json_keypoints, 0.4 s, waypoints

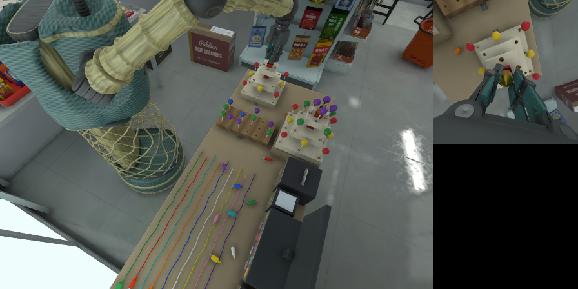R 827 23 1050, 0 1 -100, -36 93 0, 24. Base. Camera 456 -845 1704, 6 51 -86, 100 -9 2
{"arm": {"points": [827.5, 22.1, 1170.2, 835.6, 2.1, 1050.0, 819.4, 43.3, 1050.3]}, "base": [0.0, 0.0, 0.000]}

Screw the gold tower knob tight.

{"arm": {"points": [826.3, 22.4, 1172.8, 815.8, 4.5, 1052.8, 835.5, 40.7, 1052.8]}, "base": [-0.4, 0.0, -0.001]}
